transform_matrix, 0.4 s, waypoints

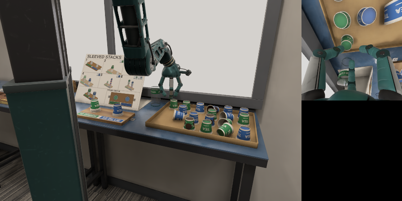R 373 322 81, 0 0 -100, -99 -15 0, 46, tips 0 -31 153, 27 16 152, -27 15 152. Base. Camera -27 -532 356, 31 90 -31, 94 -33 -1
matrix: 0.147 -0.989 -0.004 0.373 -0.989 -0.147 -0.001 0.322 0.000 0.004 -1.000 0.081; gripper: 0.046; thumb: 0.000 -0.031 0.153; index: 0.027 0.016 0.152; middle: -0.027 0.015 0.152
base: 0.000 0.000 0.000

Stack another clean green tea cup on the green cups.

matrix: 0.143 -0.990 0.003 0.393 -0.990 -0.143 0.002 0.323 -0.001 -0.004 -1.000 0.076; middle: -0.027 0.016 0.152
base: 0.001 0.000 0.000
